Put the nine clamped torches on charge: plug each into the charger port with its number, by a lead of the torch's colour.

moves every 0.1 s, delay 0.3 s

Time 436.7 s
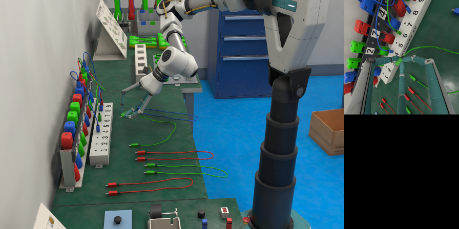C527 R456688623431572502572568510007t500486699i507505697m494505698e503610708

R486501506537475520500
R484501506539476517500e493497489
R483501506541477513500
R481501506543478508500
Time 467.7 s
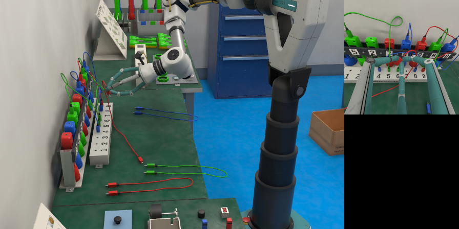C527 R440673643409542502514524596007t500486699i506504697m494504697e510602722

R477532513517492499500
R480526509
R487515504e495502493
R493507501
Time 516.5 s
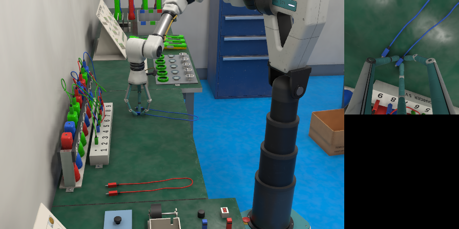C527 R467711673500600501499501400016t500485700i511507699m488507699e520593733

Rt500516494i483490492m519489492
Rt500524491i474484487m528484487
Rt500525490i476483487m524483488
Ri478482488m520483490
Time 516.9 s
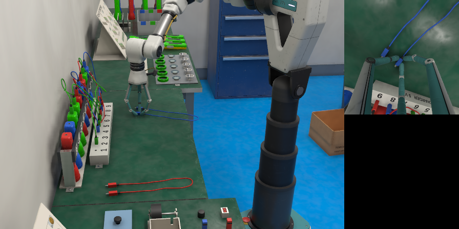C527 R467712673500600501499501400009t500487699i507506698m492506698e520593733

Rt500520492i482484490m515485492
Rt500517494i486486493m511486494
Rt500516494i488486493m509486494
Rt500518493i487485492m511485493
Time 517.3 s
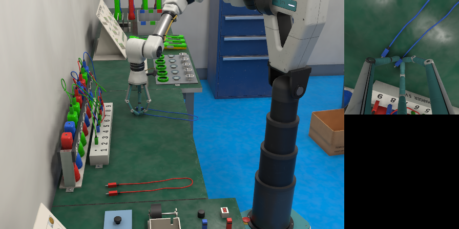C527 R467712673500600501499501400006t500487698i505505697m495506697e520593733

Ri488485493m509486494
Rm509486494
R501497500i489485493
R501487498
R501475495500498500500t500520493m508485494
R500463486500492500500
R499457477500483500500
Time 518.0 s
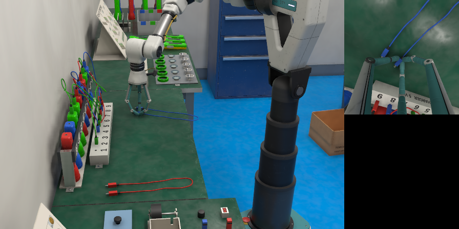C527 R467711673500600501499501400006t500486698i506504698m495505697e520593733

R497461471500472500500i490485494m507485495
R496469469500462500500
R496477469500456500500
R496482470501453501500
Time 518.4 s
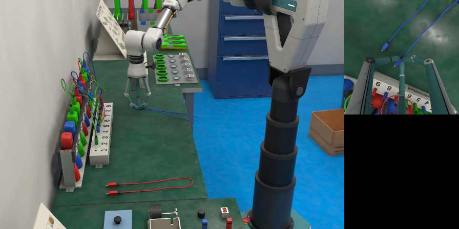C527 R467699667500600500513500401006t500486699i506504698m494505697e520591733

R497485470501452502500i491485494m506485495
R496487469501452503500e486503486
R496489468502452506500e487502487
R496490468503453509500i492485494m505485495e488502487
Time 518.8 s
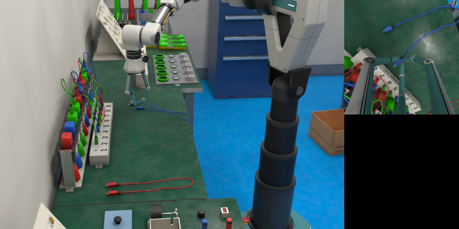C527 R465693658499600501559501419006t500486699i505504698m494504698e515592729

R497491467505453512500
R496492467506454513500t500522492i491483493m506484495
R497494465508455514500t500523491i490482492m508483494
R495494465509456515500i489481492m509482493
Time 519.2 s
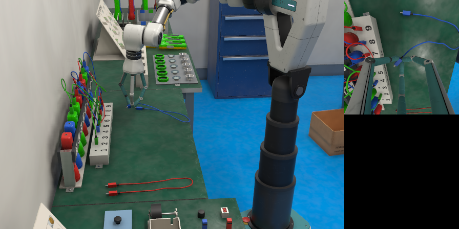C527 R462690648490600501591509460006t500486699i505504698m494504698e511593725

R495495464511456516500i488481491m510481492
R495496464513456516500t500525490i487480490m511480491
R495497463515457516500t500523491i490481492m508482493
R494498463517458516500t500526490i488480491m511481492e484509475
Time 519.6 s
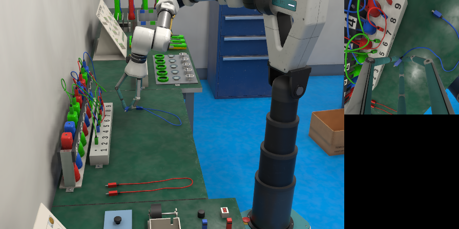C527 R459688637474597502596526509006t500485699i505503697m493503697e507596719

R493498463518459516500t500524491i491483493m509483494
R492498464520460516500t500525491i490482493m510483493
R492499465522461516500t500522492i492484494m508485494
R492500465524462516500t500524491i491483493m509484493
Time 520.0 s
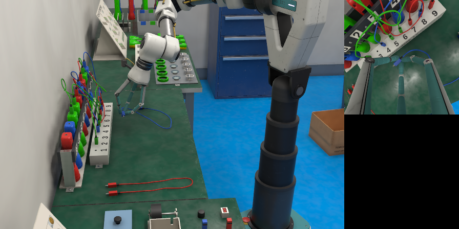C527 R456688625457590502575535556006t500485699i505503697m493503697e501600711

R492500465526463516500t500525491i489482492m510483493
R491501465528464516500t500526490i488481491m511482492
R490502464529466517500t500527489i487480490m513481491
R488503463530468519500m512481491
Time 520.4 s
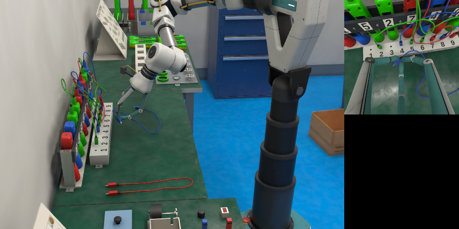C527 R452687614441581502538525589006t500485699i505503697m493503697e496603699

R484505457528474524500t500524491i491482493m509483494e486510441
R481507452525480528500t500526490i489481492m511482492
R477509450517487527500t500524490i491482493m509483493
R475509453509493523500t500520493i495486496m505487496
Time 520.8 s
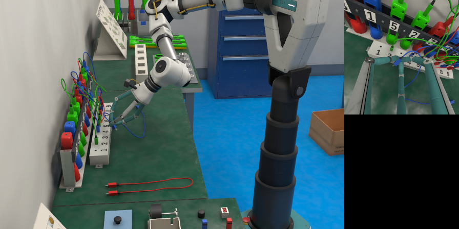C527 R446688603425566503502498600006t500485699i504502697m493503697e491606684

R476510465504497515500
R479509476501499508500t500522492i494486495
R485506487t500524491
hold
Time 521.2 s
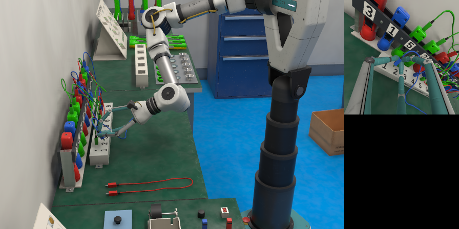C527 R437690588410544502494482598006t500485699i505503698m493503698e490612664

Rt500522492
hold
R501499500
hold
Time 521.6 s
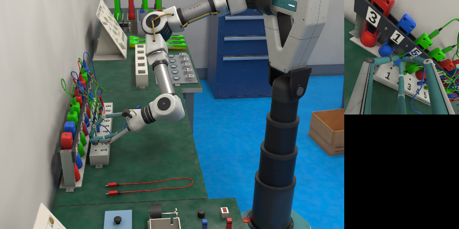C527 R433691585409542502494481598006t500485699i505503698m493503698e490614660

R501500500
R501505500503499500500
R501510500505498500500
R500513501
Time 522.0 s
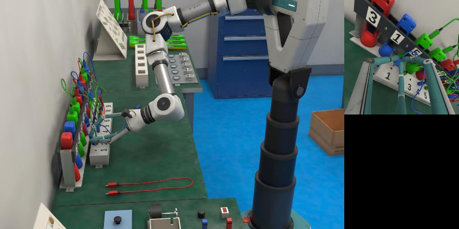C527 R433691585409542502494482598006t500485699i505503698m493503698e490614660

R498512501
R498510501501499500500
R500508501t500523491
R504506500
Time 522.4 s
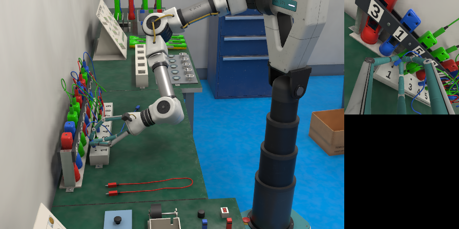C527 R433695585409542503492477597006t500485699i505503698m493503698e491615659

R507505500500500498500i493484494m507486495
R508503500500500496500t500524491i489482492m509484493
R509502500501500494500t500527489i486480490m511482492
R509502501501500493500t500528489i485479490m512481492
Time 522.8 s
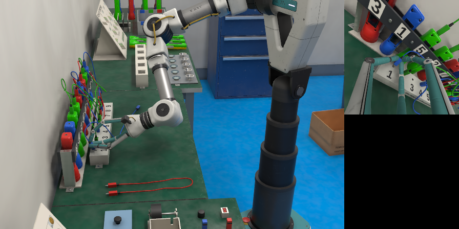C527 R432697585409542502492478597006t500485699i506503698m494503697e491616658

R510501501501500492500m511481492
R510502501500500492500
R509502502500500492500
Ri487479491m510481492
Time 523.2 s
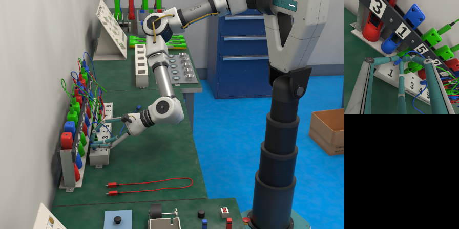C527 R434697585412547502491478597006t500485699i505503697m494503698e490614660

hold
R506504501
R506504501501499498500
hold
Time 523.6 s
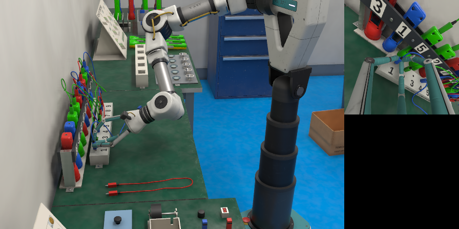C527 R435696585414551502490479597006t500485699i505503697m494503698e490613661

R505504501
hold
Rt501531487i485478490m512479490
R505505501500500500500t501533486i483476488m515477489
